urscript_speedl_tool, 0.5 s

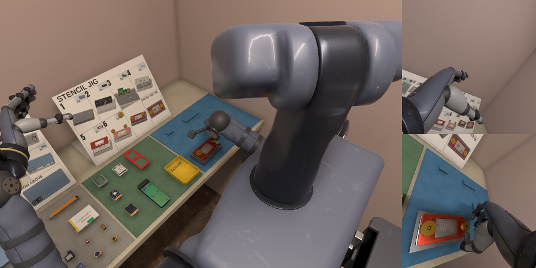R 53 776 763, 21 97 9, -33 -1 94, 21, tips 17 22 106, 17 72 108, 6 44 74, -10 41 63, -22 40 58. L -355 383 491, 49 9 87, 82 29 -49, 96, tips 15 12 123, 21 -106 124, 4 -106 125, -13 -107 122, -28 -104 102. Base. Camera 824, 0 70 71, 100 0 0

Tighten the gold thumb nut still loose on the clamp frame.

speedl(in_tool([-0.001, -0.001, -0.032, 0.01, 0.41, 0.00]), a=5) # right
rq_move(199) # right
set_thumb([0.000, 0.000, 0.000]) # right
set_index([0.000, 0.000, 0.000]) # right
set_middle([0.000, 0.000, 0.000]) # right
set_ring([0.000, -0.002, 0.003]) # right
set_little([0.002, 0.000, 0.000]) # right
speedl(in_tool([0.000, 0.000, 0.000, 0.00, 0.00, 0.00]), a=5) # left
rq_move(0) # left
set_thumb([0.000, 0.000, 0.000]) # left
set_index([0.000, 0.000, 0.000]) # left
set_middle([0.000, 0.000, 0.000]) # left
set_ring([0.000, 0.000, 0.000]) # left
set_little([0.000, 0.000, 0.000]) # left
set_base([0.000, 0.000, 0.000])
